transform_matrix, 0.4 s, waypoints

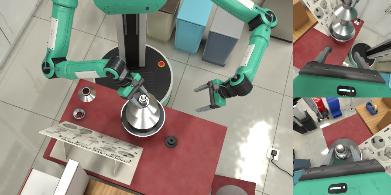R 552 34 316, 40 53 -75, 80 -60 0, 50. L 552 273 297, -2 -72 -70, -100 2 0, 85. Camera 1126 -9 1683, -40 4 -92, 6 100 2
right matrix: 0.451 0.798 0.400 0.552 0.601 -0.602 0.526 0.034 0.660 0.003 -0.751 0.316; gripper: 0.050
left matrix: -0.018 -1.000 -0.017 0.552 -0.697 0.025 -0.717 0.273 0.717 0.000 -0.697 0.297; gripper: 0.085

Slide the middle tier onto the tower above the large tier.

right matrix: 0.450 0.798 0.400 0.552 0.600 -0.602 0.527 0.034 0.661 0.003 -0.750 0.284; gripper: 0.039
left matrix: -0.018 -1.000 -0.017 0.552 -0.697 0.025 -0.716 0.273 0.717 -0.001 -0.697 0.297
